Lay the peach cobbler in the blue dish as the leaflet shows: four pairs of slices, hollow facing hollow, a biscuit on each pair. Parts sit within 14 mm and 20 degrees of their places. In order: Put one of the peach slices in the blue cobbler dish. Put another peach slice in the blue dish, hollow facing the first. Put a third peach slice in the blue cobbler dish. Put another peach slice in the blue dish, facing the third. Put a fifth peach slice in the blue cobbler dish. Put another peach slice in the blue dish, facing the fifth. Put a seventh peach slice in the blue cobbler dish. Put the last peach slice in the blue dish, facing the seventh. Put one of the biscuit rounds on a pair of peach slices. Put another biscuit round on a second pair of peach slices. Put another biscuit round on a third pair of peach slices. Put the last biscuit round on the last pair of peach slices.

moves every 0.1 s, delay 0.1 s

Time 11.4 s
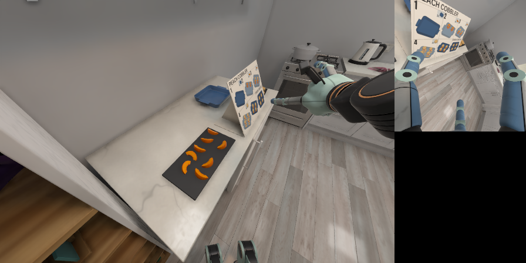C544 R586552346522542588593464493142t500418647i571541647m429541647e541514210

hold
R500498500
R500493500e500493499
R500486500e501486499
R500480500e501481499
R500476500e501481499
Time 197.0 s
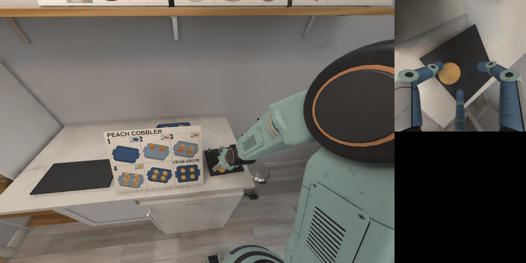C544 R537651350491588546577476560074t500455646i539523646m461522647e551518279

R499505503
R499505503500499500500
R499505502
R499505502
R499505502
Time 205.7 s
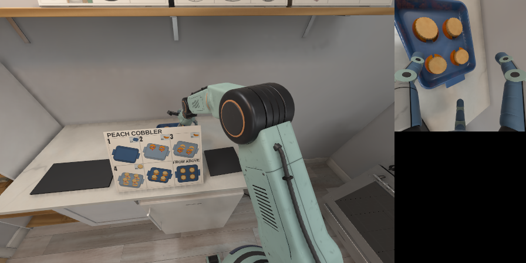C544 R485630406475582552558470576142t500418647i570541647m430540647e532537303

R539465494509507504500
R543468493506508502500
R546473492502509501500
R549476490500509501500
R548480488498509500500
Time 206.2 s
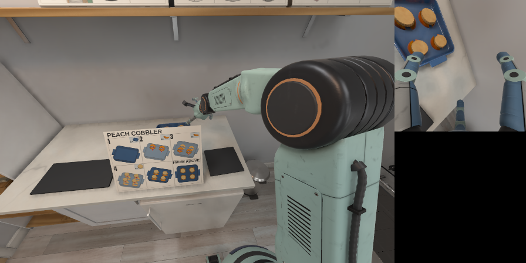C544 R507611403478570568570463561142t500418647i571541647m429541646e544523288

R544485488498509500500
R538490489500508500500
R526496493500505500500
R514500497500503500500
R506501499
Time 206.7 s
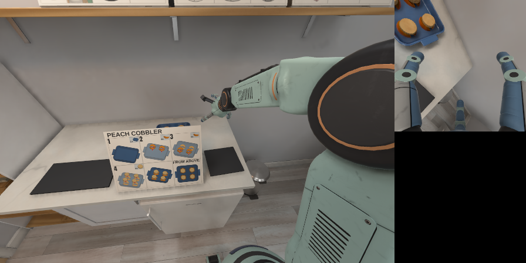C544 R528604397487571570579465551142t500418647i571541647m429541646e551518278

R503501500
hold
R501500500
hold
hold
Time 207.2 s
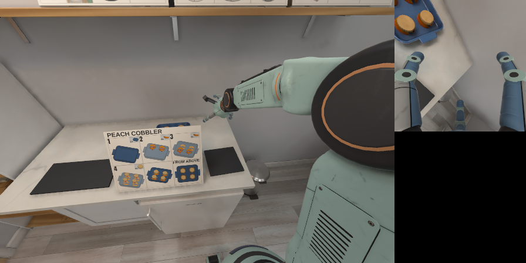C544 R530604397488571570579465550142t500418647i571541647m429541646e551517277

hold
hold
hold
hold
hold
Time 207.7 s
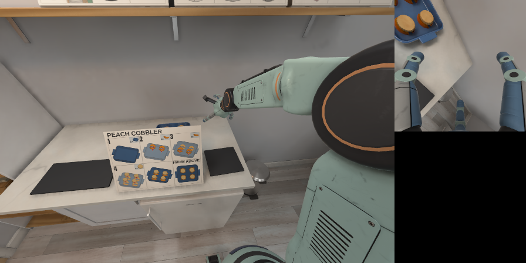C544 R530604397488571570579465550142t500418647i571541647m429541646e551517277

hold
hold
hold
hold
hold
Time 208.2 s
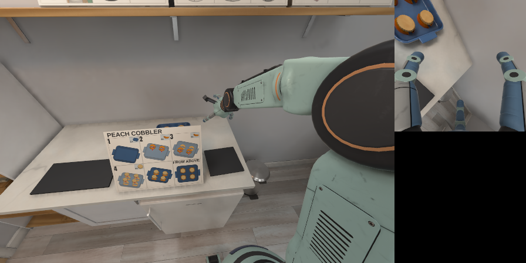C544 R530604397488571570579465550142t500418647i571541647m429541646e551517277

done
